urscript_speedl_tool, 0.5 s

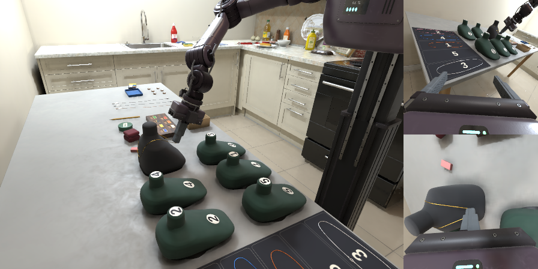R -78 383 718, -37 91 -20, 79 42 44, 0. L 466 408 336, -90 35 26, 19 -21 96, 110. Camera 1247, 1 45 89, 100 -2 0

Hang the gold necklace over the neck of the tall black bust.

speedl(in_tool([-0.002, 0.014, 0.015, 0.00, 0.00, 0.00]), a=5) # right
rq_move(255) # right
speedl(in_tool([0.000, 0.000, 0.000, 0.00, 0.00, 0.00]), a=5) # left
rq_move(0) # left
